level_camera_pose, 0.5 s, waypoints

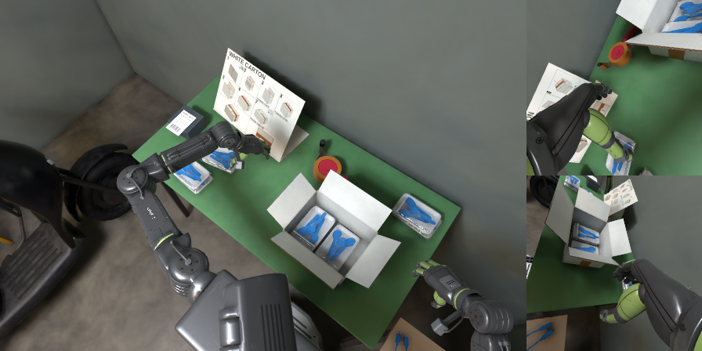R 378 1043 175, 0 100 1, -36 -1 93, 71, tips 15 4 124, 21 89 126, 4 90 125, -13 91 122, -28 92 108. L -125 1109 636, -23 97 2, -91 -21 -36, 96, tips 15 20 118, 21 -114 119, 4 -114 121, -12 -115 117, -29 -111 97. Base. Camera 1311, -6 89 46, 100 7 0
R595761294500600501464499593071t500500500i500500500m500500500r500500500l500500500 L469777409477597502409479464096t500500500i500500500m500500500r500500500l500500500 B500500500

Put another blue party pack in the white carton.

R594761294500600501464499593072l500501499 L436800441485599501445493417096
